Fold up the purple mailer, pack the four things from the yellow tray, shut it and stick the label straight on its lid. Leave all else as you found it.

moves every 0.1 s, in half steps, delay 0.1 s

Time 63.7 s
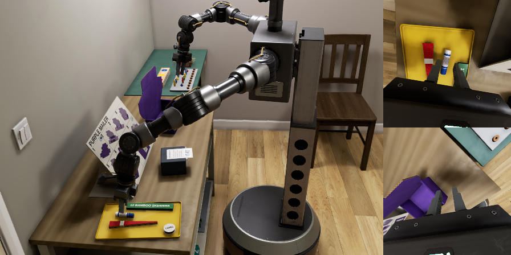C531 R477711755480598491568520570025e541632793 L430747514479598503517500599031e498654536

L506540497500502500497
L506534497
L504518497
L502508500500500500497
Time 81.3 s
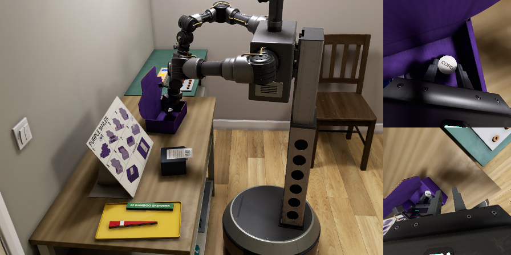C531 R477711755480598491568520570025e541633793 L462751716476594524570500571041e487659644

L500516500
hold
hold
L500500498
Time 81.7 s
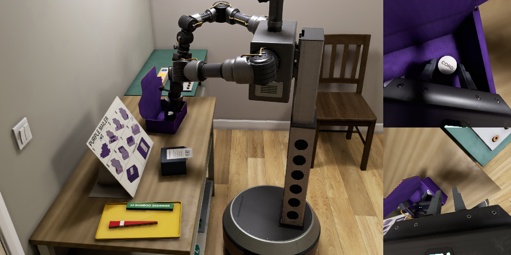C531 R477711755480598491568520570025e541633793 L462755716475594524570500571052e488662645

hold
hold
hold
L500484500
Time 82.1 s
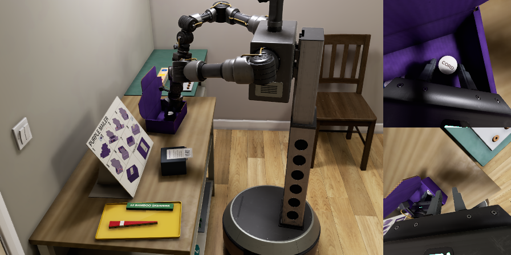C531 R477711755480598491568520570025e541633793 L462756716475594524570500571052e488662645

L500462500
L500426500
L499402494500498498490
L499402466500496498500
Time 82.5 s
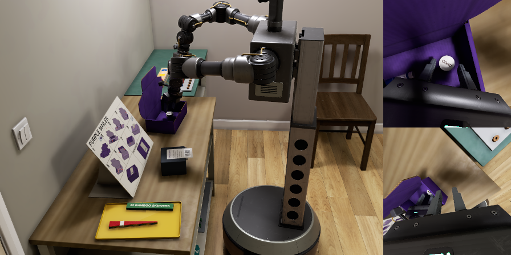C531 R477711755480598491568520570025e541633793 L462745716475594524570500571052e487657643

L497424430497492496500e465436433
L495458393497490494500e461456409
L493486369497486492500
L492502362497486492500
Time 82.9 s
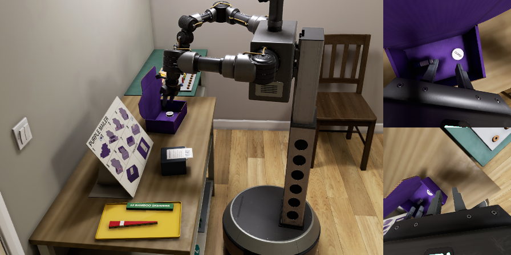C531 R477711755480598491568520570025e541633793 L461731699476595521565499576042e480644630

L494504359497486492500
L494504359497486492500
L495504357496484490500
L496504359494486491500e503490380
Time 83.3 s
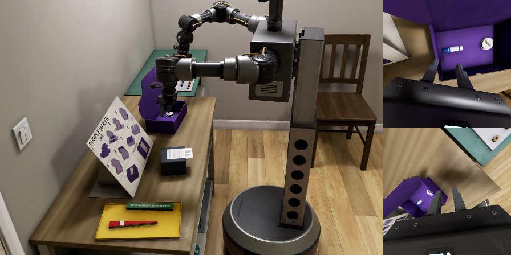C531 R477711755480598491568520570025e541633793 L459732670479596517557498582042e474643604

L494502359495486493500e510486385
L494502361497486492500
L494502361497484492500
L494502361497484492500
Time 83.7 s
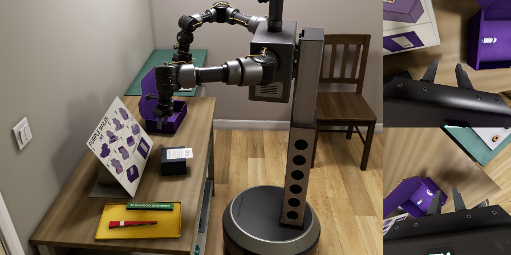C531 R477711755480598491568520570025e541633793 L458732641483598513548497588042e476642579

L494502363497486492500
L494502359495486493500
L494502361495486493500e550492405
L494502361497486492500
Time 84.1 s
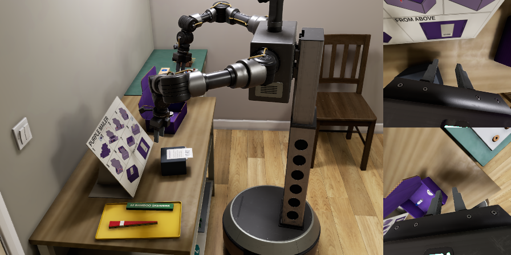C531 R477711755480598491568520570025e541633793 L456733611487599509538497592042e485642555

L494500363497486492500
L494502363495486493500
L494500363495486495500
L494500363497484494500
